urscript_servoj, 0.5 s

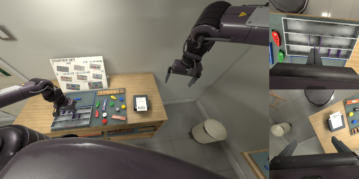R joints 128 27 -119 97 -75 32 156, 496 -127 1188, 0 0 -100, 0 100 0, 110. L joints 85 99 -114 102 -62 -5 112, 298 518 925, 0 0 -100, -34 94 0, 1. Torso joints 850. Base. Camera 127 20 1553, 59 14 -80, 23 -97 0
servoj([2.2309, 0.4647, -2.0794, 1.6997, -1.3148, 0.5520, 2.7263]) # right
rq_move(0) # right
servoj([1.4861, 1.7254, -1.9815, 1.7862, -1.0783, -0.0881, 1.9512]) # left
rq_move(252) # left
set_torso([0.850])
set_base([0.000, 0.000, 0.0000])

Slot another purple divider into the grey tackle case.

servoj([2.2266, 0.4627, -2.0824, 1.6954, -1.3119, 0.5498, 2.7245]) # right
servoj([1.5250, 1.9537, -2.0702, 1.7012, -1.0295, -0.0500, 1.6459]) # left
rq_move(254) # left
set_torso([0.851])
set_base([0.000, 0.000, -0.0002])
